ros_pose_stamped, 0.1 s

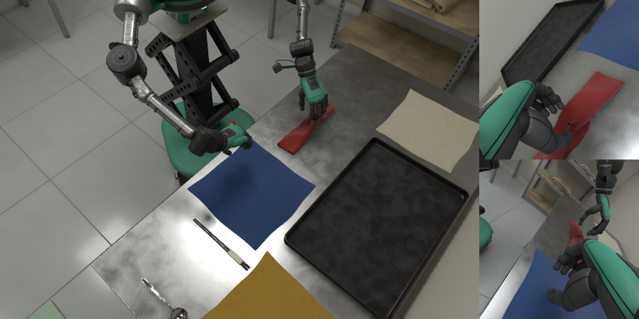R 525 -315 91, 1 18 -98, 0 98 18, 30, tips 15 24 125, 21 69 125, 4 70 125, -13 70 122, -28 72 109. L 603 -28 82, 0 -1 -100, -94 34 0, 37, tips 15 -21 124, 21 -73 125, 4 -73 125, -13 -74 122, -28 -76 110. Base. Camera 1022 -824 1042, -39 42 -82, 73 68 0
right_pose: {position: {x: 0.5248, y: -0.3146, z: 0.0905}, orientation: {x: -0.001, y: 0.996, z: 0.089, w: 0.004}}
right_gripper: {position: 0.0303}
right_thumb: {thumb_x: 0.0147, thumb_y: 0.0242, thumb_z: 0.1245}
right_index: {index_x: 0.0214, index_y: 0.0694, index_z: 0.1252}
right_middle: {middle_x: 0.0040, middle_y: 0.0698, middle_z: 0.1253}
right_ring: {ring_x: -0.0129, ring_y: 0.0699, ring_z: 0.1216}
right_little: {little_x: -0.0280, little_y: 0.0720, little_z: 0.1094}
left_pose: {position: {x: 0.6035, y: -0.0276, z: 0.0821}, orientation: {x: 0.576, y: -0.818, z: 0.004, w: 0.001}}
left_gripper: {position: 0.0373}
left_thumb: {thumb_x: 0.0147, thumb_y: -0.0207, thumb_z: 0.1244}
left_index: {index_x: 0.0211, index_y: -0.0726, index_z: 0.1254}
left_middle: {middle_x: 0.0039, middle_y: -0.0734, middle_z: 0.1251}
left_ring: {ring_x: -0.0127, ring_y: -0.0738, ring_z: 0.1219}
left_little: {little_x: -0.0279, little_y: -0.0756, little_z: 0.1096}
base: {forward: 0.0000, left: 0.0000, turn_left: 0.000}

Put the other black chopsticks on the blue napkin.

right_pose: {position: {x: 0.5249, y: -0.3147, z: 0.0905}, orientation: {x: -0.001, y: 0.996, z: 0.089, w: 0.004}}
right_gripper: {position: 0.0300}
right_thumb: {thumb_x: 0.0149, thumb_y: 0.0249, thumb_z: 0.1245}
right_index: {index_x: 0.0214, index_y: 0.0695, index_z: 0.1252}
right_little: {little_x: -0.0279, little_y: 0.0713, little_z: 0.1095}
left_pose: {position: {x: 0.5993, y: -0.0317, z: 0.0816}, orientation: {x: 0.539, y: -0.842, z: 0.003, w: 0.001}}
left_gripper: {position: 0.0359}
left_thumb: {thumb_x: 0.0147, thumb_y: -0.0215, thumb_z: 0.1244}
left_index: {index_x: 0.0212, index_y: -0.0719, index_z: 0.1255}
left_middle: {middle_x: 0.0049, middle_y: -0.0734, middle_z: 0.1251}
left_ring: {ring_x: -0.0127, ring_y: -0.0739, ring_z: 0.1219}
left_little: {little_x: -0.0277, little_y: -0.0758, little_z: 0.1095}
base: {forward: 0.0000, left: 0.0001, turn_left: 0.000}
